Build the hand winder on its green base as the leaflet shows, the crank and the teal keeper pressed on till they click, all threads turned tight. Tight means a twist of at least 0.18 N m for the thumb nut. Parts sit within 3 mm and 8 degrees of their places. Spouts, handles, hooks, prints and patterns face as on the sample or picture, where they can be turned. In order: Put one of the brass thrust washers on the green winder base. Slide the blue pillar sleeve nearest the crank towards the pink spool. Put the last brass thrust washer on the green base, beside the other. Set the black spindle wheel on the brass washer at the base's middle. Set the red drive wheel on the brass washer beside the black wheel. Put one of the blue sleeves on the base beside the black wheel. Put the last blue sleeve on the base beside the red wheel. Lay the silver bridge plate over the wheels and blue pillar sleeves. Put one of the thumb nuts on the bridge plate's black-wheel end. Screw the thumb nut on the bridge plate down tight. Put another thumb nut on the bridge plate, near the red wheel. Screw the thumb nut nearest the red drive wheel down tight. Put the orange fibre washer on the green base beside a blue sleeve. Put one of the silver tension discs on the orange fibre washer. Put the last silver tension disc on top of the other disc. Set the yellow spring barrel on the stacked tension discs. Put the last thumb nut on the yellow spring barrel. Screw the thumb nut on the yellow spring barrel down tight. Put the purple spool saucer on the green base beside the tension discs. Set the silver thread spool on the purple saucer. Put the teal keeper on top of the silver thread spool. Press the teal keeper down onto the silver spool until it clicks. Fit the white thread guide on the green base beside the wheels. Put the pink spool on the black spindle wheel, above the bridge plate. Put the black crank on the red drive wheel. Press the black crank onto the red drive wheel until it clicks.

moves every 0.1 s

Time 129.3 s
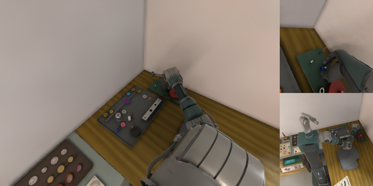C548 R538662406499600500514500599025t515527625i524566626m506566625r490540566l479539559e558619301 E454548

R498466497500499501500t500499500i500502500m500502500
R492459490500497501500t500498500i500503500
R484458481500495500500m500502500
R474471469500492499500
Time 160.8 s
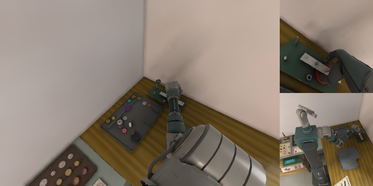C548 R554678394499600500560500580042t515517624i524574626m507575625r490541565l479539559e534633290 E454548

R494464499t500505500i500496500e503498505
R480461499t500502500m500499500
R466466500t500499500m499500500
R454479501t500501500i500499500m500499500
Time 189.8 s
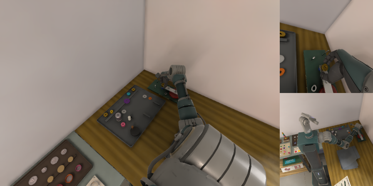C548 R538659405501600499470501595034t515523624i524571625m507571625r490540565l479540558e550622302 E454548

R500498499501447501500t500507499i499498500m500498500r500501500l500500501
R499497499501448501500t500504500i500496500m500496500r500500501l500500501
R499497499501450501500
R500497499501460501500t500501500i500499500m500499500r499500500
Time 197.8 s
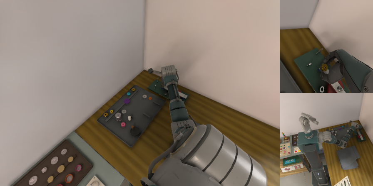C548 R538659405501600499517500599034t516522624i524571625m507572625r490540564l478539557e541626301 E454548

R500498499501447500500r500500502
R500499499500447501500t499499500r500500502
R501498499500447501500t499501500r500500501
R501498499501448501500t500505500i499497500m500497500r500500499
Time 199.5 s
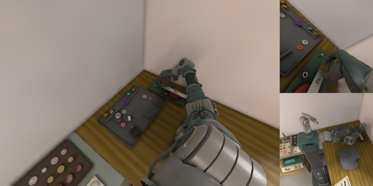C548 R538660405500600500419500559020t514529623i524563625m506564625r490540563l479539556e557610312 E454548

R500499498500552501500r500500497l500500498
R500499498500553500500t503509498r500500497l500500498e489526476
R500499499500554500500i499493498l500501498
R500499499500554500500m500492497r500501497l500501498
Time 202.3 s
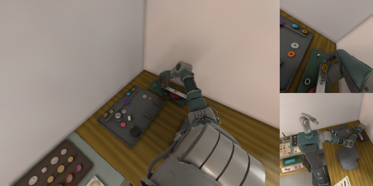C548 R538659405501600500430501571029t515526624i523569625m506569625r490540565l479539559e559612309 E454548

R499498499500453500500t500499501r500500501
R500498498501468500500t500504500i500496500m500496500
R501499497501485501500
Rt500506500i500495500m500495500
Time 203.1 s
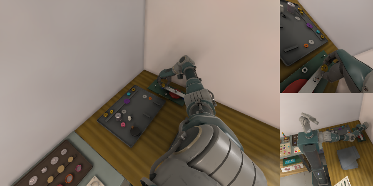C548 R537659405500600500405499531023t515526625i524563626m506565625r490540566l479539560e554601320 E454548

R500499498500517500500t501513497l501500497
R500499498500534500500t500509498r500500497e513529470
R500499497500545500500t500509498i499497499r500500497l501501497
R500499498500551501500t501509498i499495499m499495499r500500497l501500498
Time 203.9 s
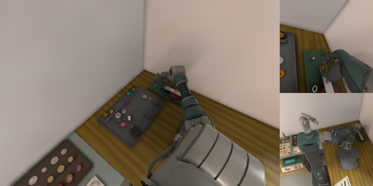C548 R538659405500600500482500598019t515530624i524564625m506564625r490540559l479540554e554621301 E454548

R500499499499554500500l500501498
R500499499499554500500
R501499499499554500500
R501499499499554500500r499501499l500501499
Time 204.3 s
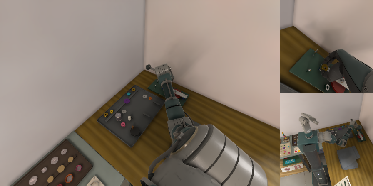C548 R538659405499600500564501577019t516530624i524564625m506564625r490541557l479541552e536625305 E454548

R501499498499554500500
R501499498499553500500t501512497
R500498498499541499500t500505498i500497499m500498499
R501498498500521499500t499500500i500501500m500501500r501499501l500499501
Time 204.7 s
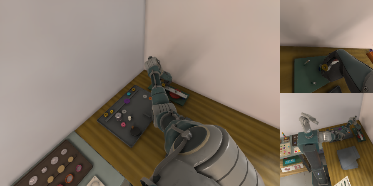C548 R538659405499600500599501517020t515529624i524564625m506564625r490542556l478542551e520615317 E454548

Rt500499500
R501497497500499500500t501499500i500502500m500502500
R500498498500485500500t501499500i500503500m500503500
R500498499500465500500t500498500i500504500m500504500
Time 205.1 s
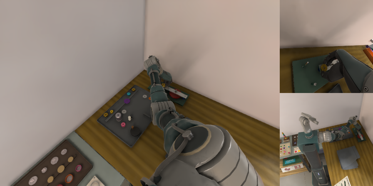C548 R538658405500600500598500519024t516527624i524566625m506566625r491541557l478541552e521616316 E454548

R500499499500452499500t500495500i500504500m500505500r499500503l501499502
R501498498501447499500i500503500r500499504l501498503
R500499498501446500500t499497500l501499505e545513474
R500498499501446500500r500500505
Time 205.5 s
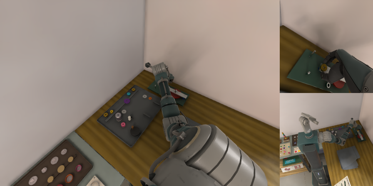C548 R538659405500600499568500573033t516523625i524570625m506571625r490540560l479539554e535625304 E454548

R499498500501447500500l500500502
R499499499501447500500r499501503l500500502
R500499499501447500500r500500502l500500502
R501498499501447501500t500502500r500500502l500500502
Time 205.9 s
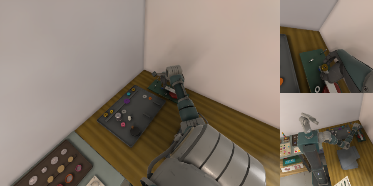C548 R538659405501600499489501599034t515522625i524571625m506571625r490540565l479539558e553621301 E454548

R500498499500447501500t500503499
R500498499500447501500t501507499i499498500m500498500r500500499l501500500
R500498499501448501500t500503500i500496500m500496500r499500500l500500501
R500498499501450501500t500503500i500499500m500499500l501500500
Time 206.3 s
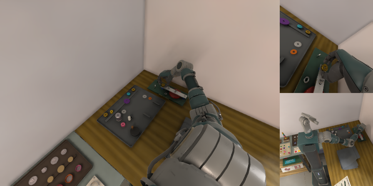C548 R538659405501600499430501571029t515526624i523570625m506570625r490540565l479539559e560609311 E454548

R500498499501460501500i500498500m500498500r500500501l500500501
R500498498501477501500t500503500i500496500m500496500
R500499497500491500500t500499500i500496500
R500499497i500496500m500496500
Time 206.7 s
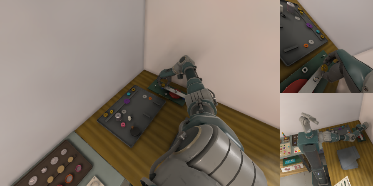C548 R538659405500600500405500531024t515527624i524566625m506566625r490540566l479539560e555600320 E454548

Ri500496500m500496500
Ri500495500m500501500
Rt500502500i500499500m501500500
R500499497500509500500t500507499i499498499m500498499r500500498l500500499
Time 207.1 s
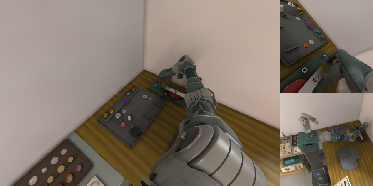C548 R537659405500600500405500530023t515526624i524563626m506565625r490540566l479539560e555600321 E454548

R500499498500526500500t501510498i499497499m500496499r500500497l501500497e512523476
R500499498500540500500t500505499i499498499m500498499
R501499498500547501500t501505499i500497499m500498499r500500497
R501499498500550501500t501506499i499496499m500496499r500500497l501500497e503527469
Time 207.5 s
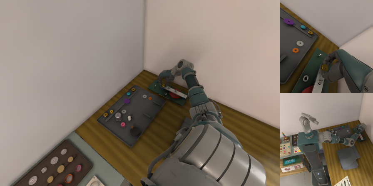C548 R538659405500600499431501572021t514528624i524564625m506565625r490540563l479539557e561611309 E454548

R500499498500551501500t502507498i499495498m500495498
R500499498500551500500t502509498i499493498m500494498r500500497
R500499499500552500500m499493498r500500497l500500498
R500499499500554500500l500500498
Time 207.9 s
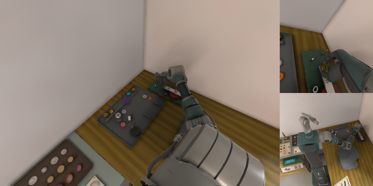C548 R538659405500600500488500599020t515529624i524564625m507564625r490540560l479539555e555621301 E454548

R500499498500554500500r500501497l500501498
R500499498499554500500t501510497m500495498
R500499498499554500500l500501499
R500499498499554500500
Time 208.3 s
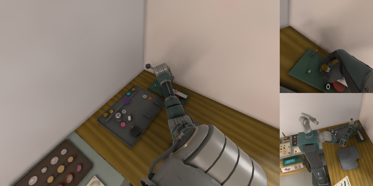C548 R538659405499600500568501573019t515529624i524563625m506563625r491541557l479540552e536624305 E454548

R500499498499554500500r499501499l500501499
R501499498499551500500t501508498i499495498m500496498
R500499498499535500500t500503499i499498499m500499499r500501500
R500498498500516500500t500499500i500501500m500501500r501499501l500499501
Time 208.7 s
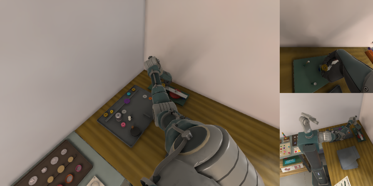C548 R538659405499600500598501518020t515529624i524563625m506563625r490541557l478541551e521614318 E454548

Ri500502500m500501500
R501498497500496499500t500498500i500502500m500502500
R500498498500479499500t500498500i500503500m500503500
R500498499500460500500t500495500i500506500m500506500
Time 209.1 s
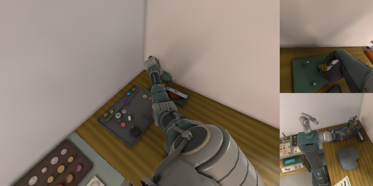C548 R538658405500600500597500523025t515526624i524566625m506566625r491540558l478540552e523616316 E454548

R501498499501449500500t500496500r499499502l500500503
R501498498501447500500r499501505l500499503
R500499499501446499500r499501505e546509476
R499499500501446499500r500500504l501499503
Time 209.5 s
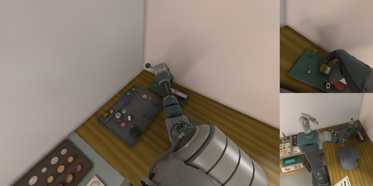C548 R538659405500600499556500583033t515522624i524571625m506570625r490541562l478539555e539624304 E454548

R500498499501447500500r500499503
R500498499501447501500i499500500m500501500r500499503
R500498499501447501500l500500502
R500498499501447500500t500501500i500499500m500499500l500500502
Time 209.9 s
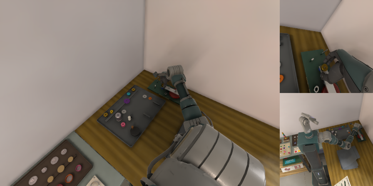C548 R538659405500600499483501599034t515522624i524571625m506571625r490540565l479539558e556619301 E454548

R500498499501447500500t500502500m500499500
R501498499501447501500t501507499i500498500m500497500r500501498l500501499e504471530
R500497499500449501500t500503500i500497500r500501500l500500501
R499497500500451500500t500501500i499500500m500500501
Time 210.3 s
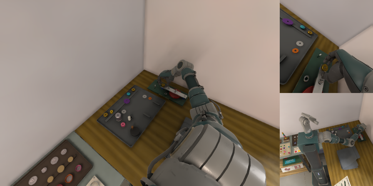C548 R537659405500600499420501560027t516527623i524569625m506569625r490540565l478539558e560608312 E454548

R500498499501465500500t499497501
R501499498501482501500i500496500m500496500
R501500496i500496501m500495500
Rm500495500
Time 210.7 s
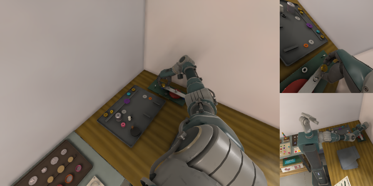C548 R538659405500600500405500531028t515524624i524566625m506566625r490541566l478539560e555600321 E454548

Ri500495500m500495500
Ri500493500m500499500
hold
Rt501504499i500498499m500498499
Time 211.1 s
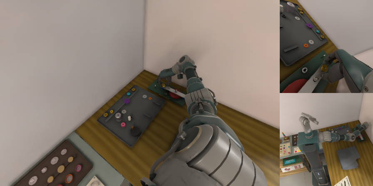C548 R537659405500600500405500531025t515524624i524562626m506564626r490541566l478539560e555600321 E454548

Rt501509498i499497498m500495498r500500498l501501498
Rt501513497i499495497m500493497r500500497l501500497
R500499498500512500500i499494498m500494498l501501497
R500499498500530500500t500506499i499495499m500496499r500500497l501500497
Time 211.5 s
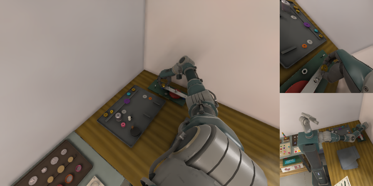C548 R538660405500600500409500542020t515528624i524562625m506562625r490541563l479539557e556602319 E454548

R501498497500542500500t500507499r500500497
R501499497500547500500t501508498m500495498l500500498e512527466
R500499498500550501500t502509498i499493498m500493497r500500497l500500498
R500499498500551501500m500492497l500500498
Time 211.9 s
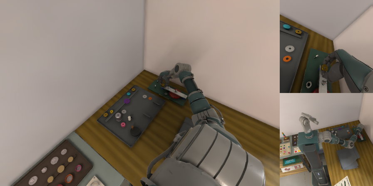C548 R538659405500600499448500586020t514529624i524563626m506564625r490541560l479539555e562613305 E454548

R500499498500551500500r500501497l500501498e481523486
R500500498500552500500m499492497l500501498
R500499498500554500500r500501498
R500499498499554500500l500501499
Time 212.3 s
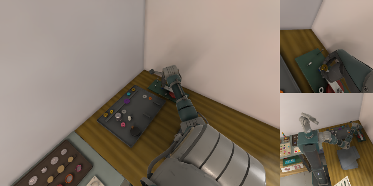C548 R538659405499600500520500598019t515529624i524563626m506563625r490541557l479540552e552622301 E454548

R500500498499554500500
R500499498499554500500r499501499l500501499
R500499498499554500500
R500499498499554500500
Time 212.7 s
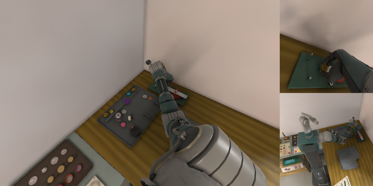C548 R538659406499600501583501556019t516528624i524562626m506562625r490542556l478541551e532622309 E454548

R499499497499549500500t501507498i499495498m500496498
R499499497499532499500t500502500i500499500m500499500
R500498497499513499500t501500500i500501500m500501500
R500498497t501499500i500502500m500501500
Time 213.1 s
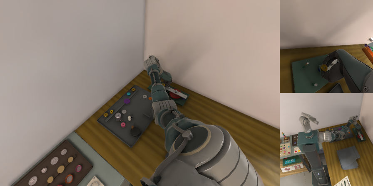C548 R538659405500600500599500511022t515527624i525564626m506563625r490542556l478541551e522614318 E454548

R500498498500494500500t501498500i500502500m500502500
R500498499500475500500t501498500i500502500m500503500
R500498499501456500500t500495500i499507500m500507500r500500502l500499501e533525473
R500498498501448500500t500496500r500499504l500499504
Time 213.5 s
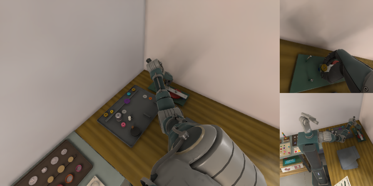C548 R538659405500600500586500551030t515523624i524569626m506568625r490542557l478541552e528620312 E454548

R500498499501447500500t500498500l500499503
R500499499501447500500r500499506l501499505
R500499499501446500500
R500498499501446500500r500499505l500500503e548489490
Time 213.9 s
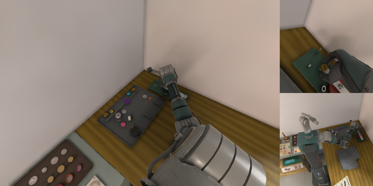C548 R538659405500600499527501596034t515522624i524572626m506571625r490541563l478540557e546624302 E454548

R500498500501447500500i500499499l500500502
R500498499501447500500
R500498499501447501500t500502500i500498500m500498500l501499502
R500498499501448501500t500503500i500498500l501499501e513474522
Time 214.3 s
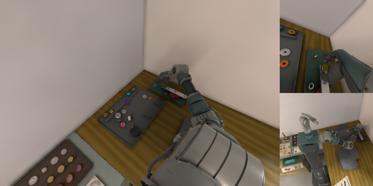C548 R538659405501600499453501588032t515523624i523571625m506570625r490540566l478539559e562615303 E454548

R500497500501450501500t500500501i500501500m501500500
R499497500501451501500t500498500i500501500m500502500
R500498499501453500500t499500500i500500501m501500500
R500498498501466500500t500501500i500498500m500499500
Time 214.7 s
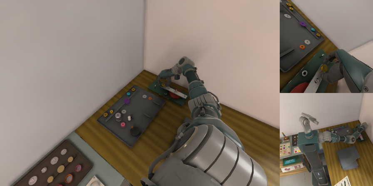C548 R537659405500600500408500539032t515523624i523571626m507570625r490540566l479539559e559603316 E454548

R500497497501483500500i500498500
R501498496500495500500
R501498497500499500500
hold
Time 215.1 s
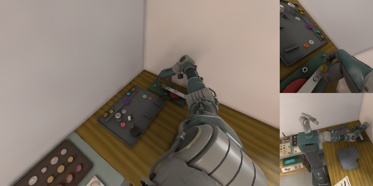C548 R538659405500600500405500530030t515524625i523569625m506569625r490540566l479539559e556600320 E454548

hold
R499501498500499500500t500501500i500499500m500499500
R500502497500498500500t500504499i500498499m500498499
R500501497500498500500t500502500i500498500m500498500
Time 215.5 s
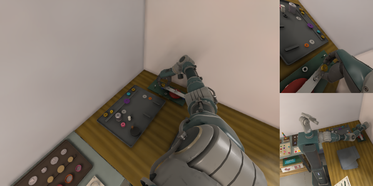C548 R538660405500600500404500529027t515526624i523568625m506568625r490540566l479539559e555599321 E454548

R500499497500498500500t500505500i500496500m500496500
Rm500496501
R500498497500501500500t500504500i500496500m500496500
R500498498500503500500t500499500i500495500m499500500
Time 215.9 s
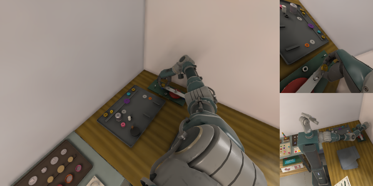C548 R538660405500600500404500528022t515528625i524565625m506565626r490540566l479539559e555599322 E454548

R500499498500506500500t500503499i500499500m500498499
R500499498500519500500t501512497i499496499m500494498r500500499l500501499
R499499497500534500500t502519495i499493498m500491497r500500497l501500497
R499499497500543500500t502518495i499493498e508536464
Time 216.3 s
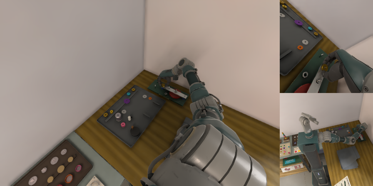C548 R538660405500600499419501559019t513530624i524564626m506565625r490540564l479539557e560605314 E454548

R500499498500549501500t504519494i499492497m499491496r500500497l501501497e490541466
R501499499500553501500t506521492i498490496m499488495r500500497l501501497e482537471
R501499499500555500500t507523492i498490496
R501499499500552500500t508522492r500500497l500500498
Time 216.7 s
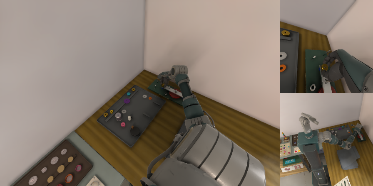C548 R538660405500600499472500596018t512531624i525564625m506564625r490540561l479540554e556620302 E454548

R500498499500544500500t508521493i497488497r500501497l500500498
R500498499500536500500l500500498
R501498499500532500500
R501499499500532500500t510522492m500488495r500501498l500501499
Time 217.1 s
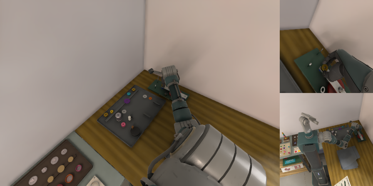C548 R538659405499600500532500595018t510531624i524563626m506564625r490541558l479540552e545625300 E454548

R501499499500532500500
R499499499500532500500
R499499499499532500500t512522492i498487495m500493497r500501499l500501499
R498499499499528500500
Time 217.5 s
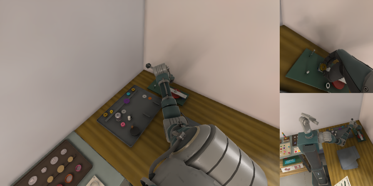C548 R538659405499600500570500571013t510532623i524564625m506558623r490542557l478541551e533625305 E454548

R497498501500516500500t513521493i498487495m500498500
R497498501
Rt516521492i497487495r499501499
hold
